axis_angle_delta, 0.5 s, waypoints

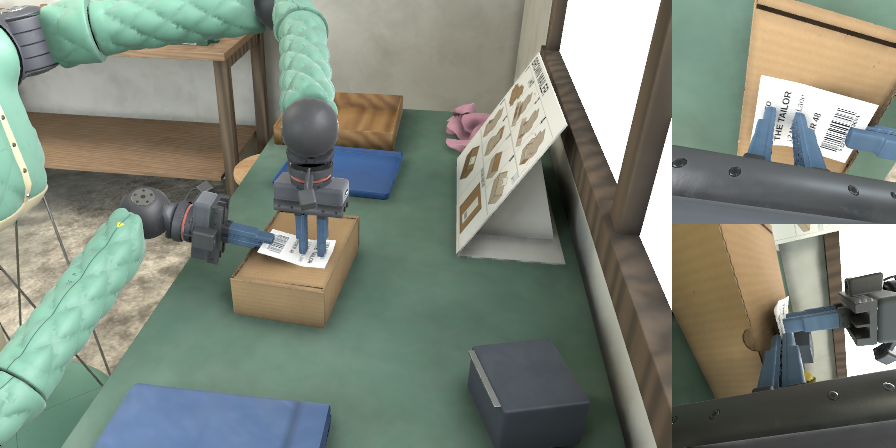R 706 -26 85, 98 11 -18, 18 1 98, 0. L 786 -24 83, -1 0 -100, -100 0 1, 20. Base. Camera 1055 -878 650, -22 83 -51, 97 25 -1

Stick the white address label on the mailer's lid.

right position: -0.1 0.0 0.5; rotation: -0.47 -0.87 -0.12 0.6; gripper: 1.5
left position: 0.0 0.0 -0.7; rotation: -0.02 -0.97 -0.22 0.4; gripper: 1.9
base: 0.0 0.0 0.0
